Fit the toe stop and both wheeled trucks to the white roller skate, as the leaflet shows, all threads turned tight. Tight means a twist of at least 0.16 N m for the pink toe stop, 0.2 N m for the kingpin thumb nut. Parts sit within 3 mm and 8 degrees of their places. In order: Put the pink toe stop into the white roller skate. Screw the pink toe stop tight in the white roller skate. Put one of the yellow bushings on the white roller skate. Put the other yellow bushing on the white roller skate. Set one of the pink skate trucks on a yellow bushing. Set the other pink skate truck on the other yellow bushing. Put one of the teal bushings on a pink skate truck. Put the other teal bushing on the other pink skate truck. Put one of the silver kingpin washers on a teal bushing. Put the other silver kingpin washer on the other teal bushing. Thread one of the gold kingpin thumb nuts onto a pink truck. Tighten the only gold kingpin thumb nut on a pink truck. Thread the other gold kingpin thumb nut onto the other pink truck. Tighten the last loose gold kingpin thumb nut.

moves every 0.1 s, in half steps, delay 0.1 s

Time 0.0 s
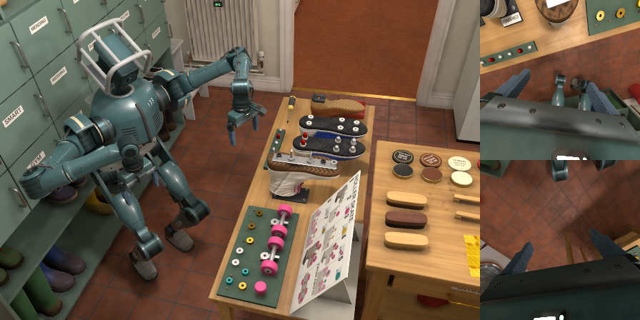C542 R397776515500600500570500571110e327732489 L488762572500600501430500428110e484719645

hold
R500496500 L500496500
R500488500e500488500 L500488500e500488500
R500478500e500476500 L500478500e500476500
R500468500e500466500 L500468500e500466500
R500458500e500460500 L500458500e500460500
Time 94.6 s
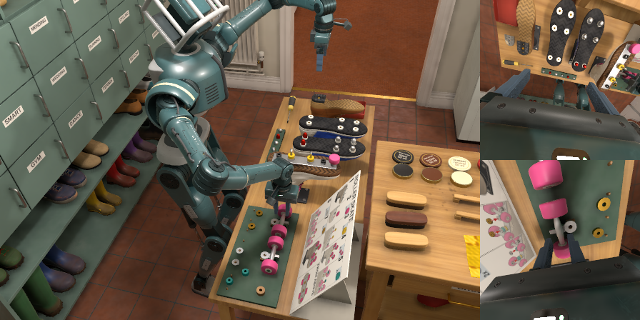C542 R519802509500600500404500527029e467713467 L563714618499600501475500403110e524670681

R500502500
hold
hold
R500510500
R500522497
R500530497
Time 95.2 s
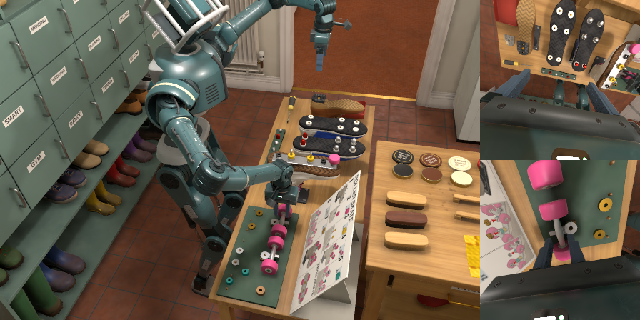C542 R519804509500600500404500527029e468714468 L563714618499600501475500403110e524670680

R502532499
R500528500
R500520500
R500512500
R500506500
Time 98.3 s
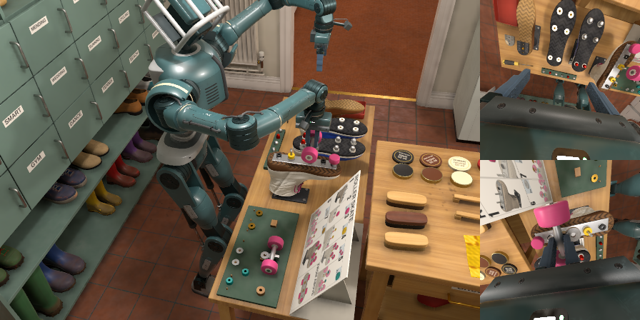C542 R551748541499600500404499527016e495691492 L563714618499600501475501403110e524671680

R522532521
R511526509
R504514502
R500506500
hold
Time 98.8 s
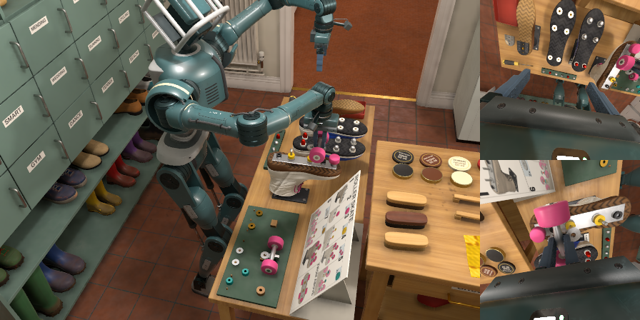C542 R554754544500600500404500527016e498694495 L563714618499600501475501403110e524671680

R500500500500502500500
hold
R500498500
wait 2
R500500500
R500504500
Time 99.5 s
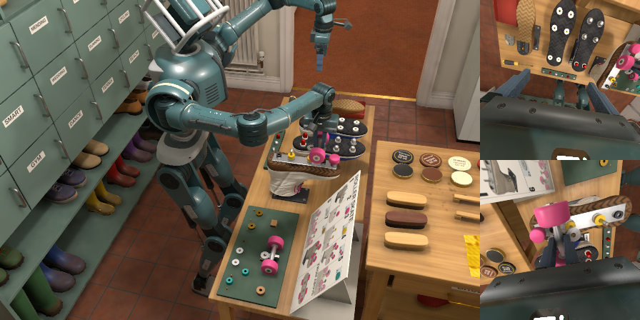C542 R554754544500600500404500528016e498694495 L563714618499600501475500403110e524671680

R498508501
R498508501
R500508500
R500506500
R500504500
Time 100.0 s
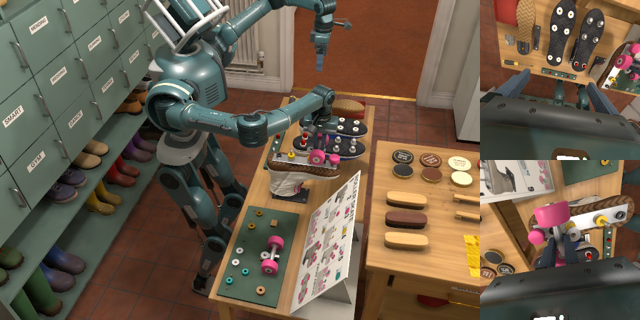C542 R554756544500600500404500528016e498695495 L563714618499600501475500403110e524671680

R500504500
R500506500
R500508500
R500508500
R500508500
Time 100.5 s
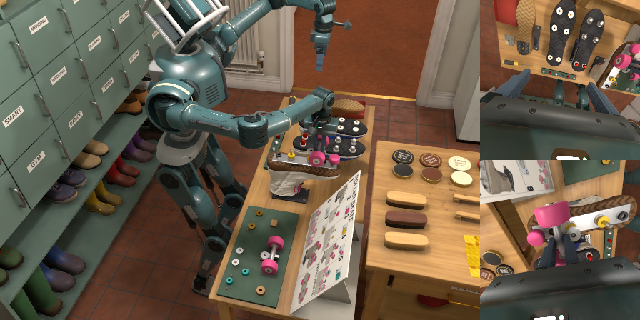C542 R554758544500600500404500528016e498696495 L563714618499600501475500403110e524671680

R500506500
R500504500
R500506500
R500508500
R500508500
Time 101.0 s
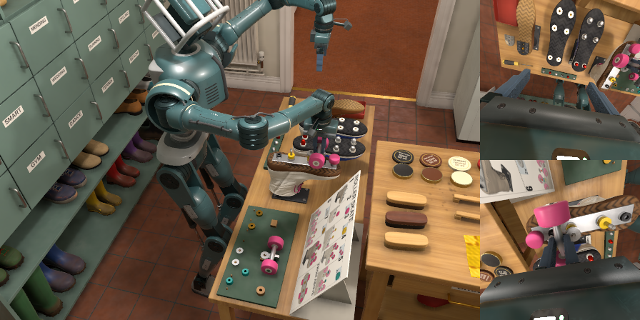C542 R554761544500600500404500528016e498697495 L563714618499600501475500403110e524671680

R498508501
R498510501
R500510500
R500510500
R500506500
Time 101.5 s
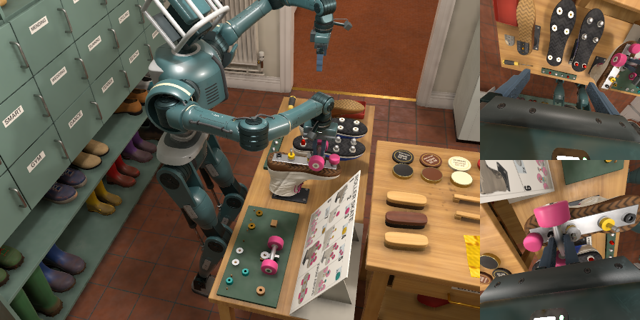C542 R554764544500600500404500528016e499698496 L563714618499600501475500403110e524671680

R500504500
R500502500
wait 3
R500500500
R500502500
hold
R500502500
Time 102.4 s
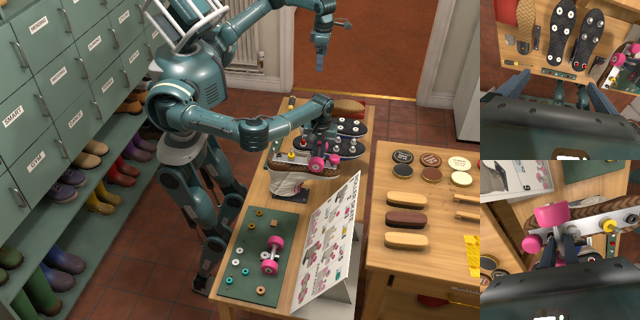C542 R554765544500600500404500528016e499699496 L563714618499600501475500403110e524671680

hold
R500500500
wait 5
R500500500500500500510
R500500500500500500505
hold
hold
hold
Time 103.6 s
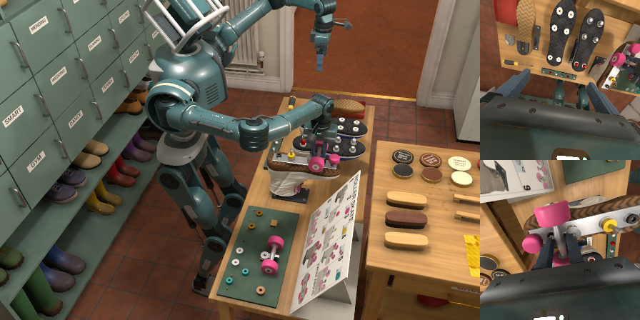C542 R554765544500600500404500528026e499699496 L563714618499600501475500403110e524671680

hold
R500496500
R500480500
R497462495
R488450479
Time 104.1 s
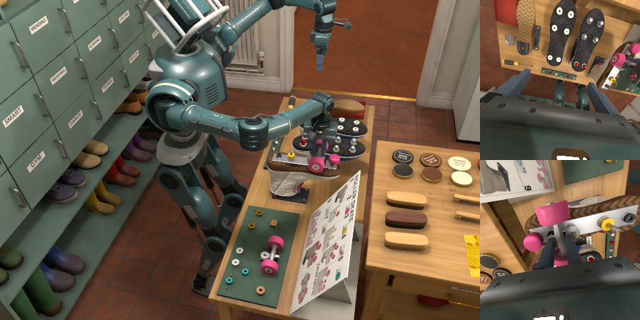C542 R554760544500600500404500528021e498697495 L563714618499600501475500403110e524671680

R473448458
R459462434
R449482416500500500509
R443504408
R443520408
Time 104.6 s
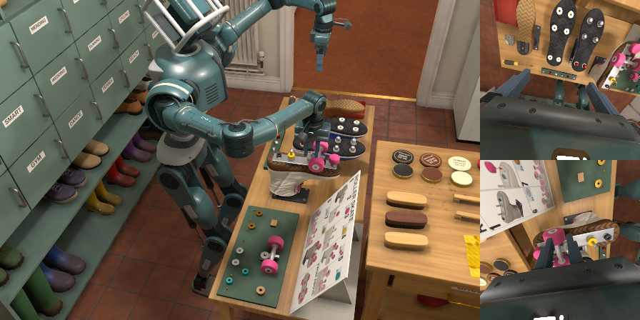C542 R542753525500600500404500528030e484693479 L563714618499600501475500403110e524671680

R446536413
R449546416
R450552418
R451556422
R452562424e436518471
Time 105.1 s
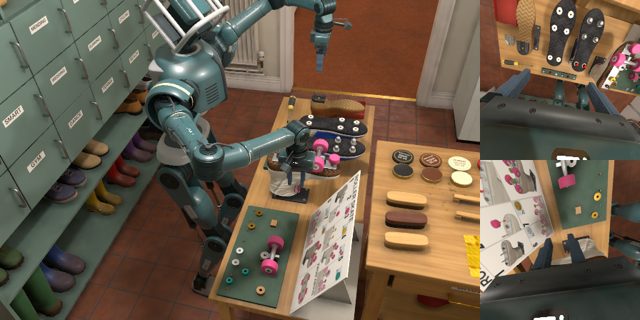C542 R527767500500600500404500528030e464700465 L563714618499600501475500403110e524671680

R454566424
R457570428
R457574432
R459576434
R461576437
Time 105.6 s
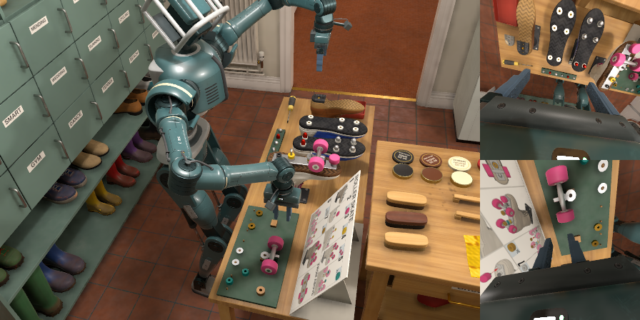C542 R514787481500600500404500528030e449706460 L563714618499600501475500403110e524671680

R466572448
R475562457
R481548469
R487536482
R494524492
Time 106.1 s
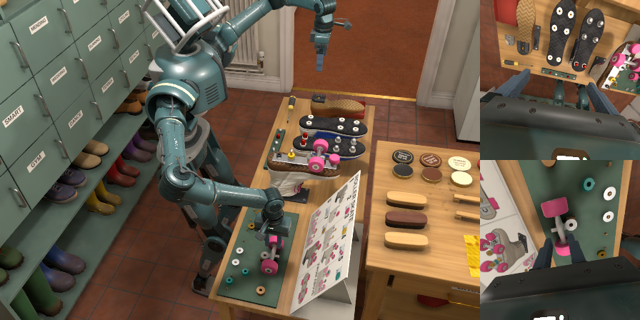C542 R509802472500600500404500528030e445710460 L563714618499600501475500403110e524671680

R499514496
hold
hold
hold
R498510501500498500500
R500522503500496500500e511500502
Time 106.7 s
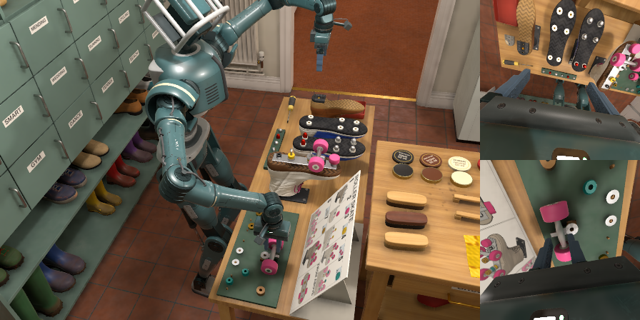C542 R509803471500600500404500528030e445711460 L563714618499600501475500403110e524671680

R500530503
R500530500
R498526501
R500520500
R500512500
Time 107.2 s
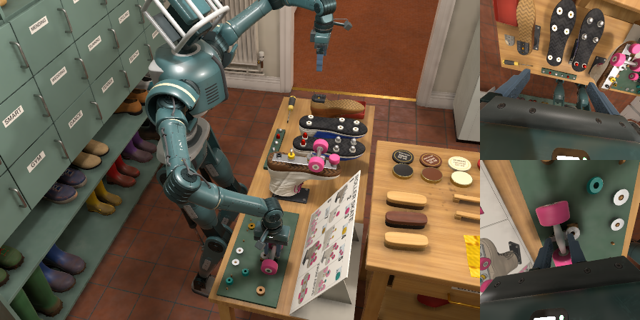C542 R508810472500600500403500526030e449713461 L563714618499600501475501403110e524671680

R500506500
hold
hold
R500500500500500500470
hold
hold
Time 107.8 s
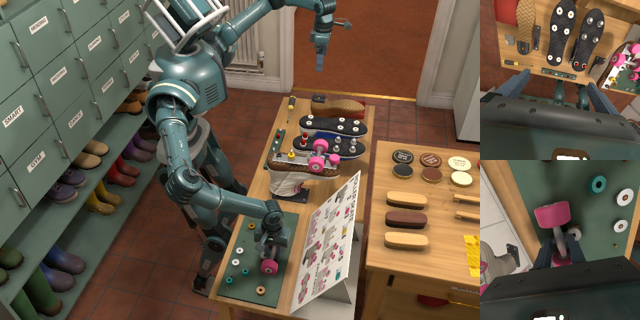C542 R509811472500600500403500526020e449713461 L563714618499600501475500403110e524671680

hold
hold
hold
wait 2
R501484502
R501466504500496500500
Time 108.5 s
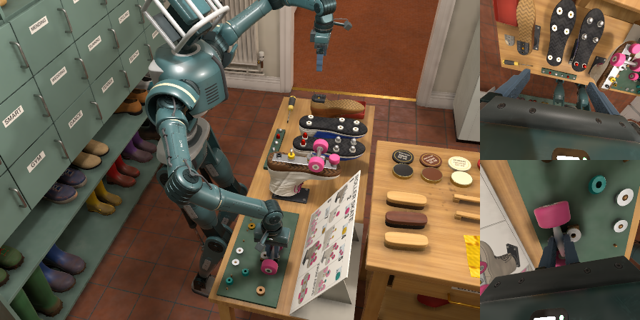C542 R509809472500600500403500526016e448713461 L563714618499600501475501403110e524671680

R504448517500478500500
R506436530500458500500
R509426545500436500500
R511420554500420500500
R510420559501414502500
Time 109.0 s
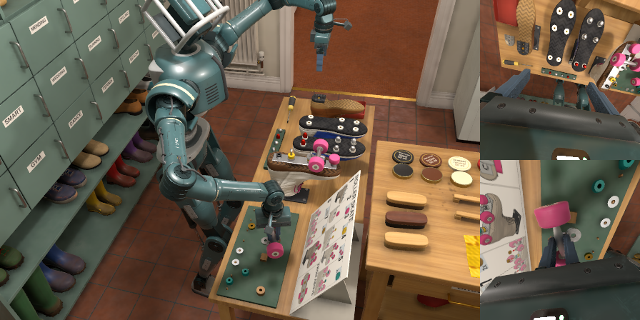C542 R511790483500600500404500471016e446707459 L563714618499600501475501403110e524671680

R511422561501414502500e516474501
R512424562500414500500e518472502
R511426565500414500500e525478504
R513428567500414500500e530476508
R515430570500414500500e540476511
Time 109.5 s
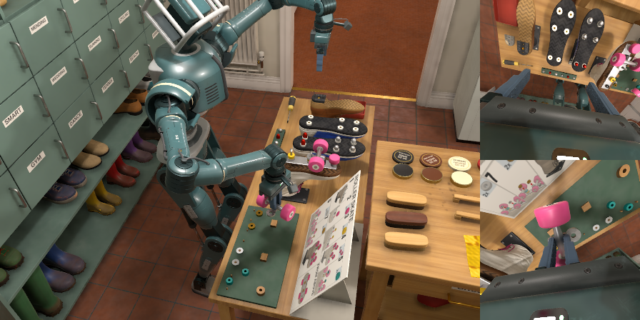C542 R514771499500600500450500413016e452700461 L563714618499600501475501403110e524671680

R514434573501414502500e548476516
R514434576501412502500e553472519
R512440577502414499500e553472524
R515444580502414499500
R517450583500414500500
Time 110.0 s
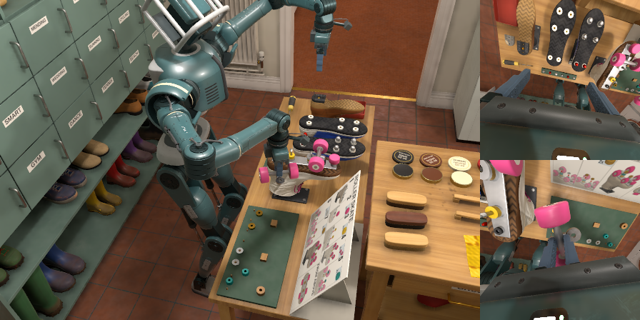C542 R517754520500600500531500405016e466693466 L563714618499600501475501403110e524671680

R516456586500414500500
R517468591500414500500
R517480593502414499500e569486554
R515498585502422499500e561494552
R513514571500436500500e553506548
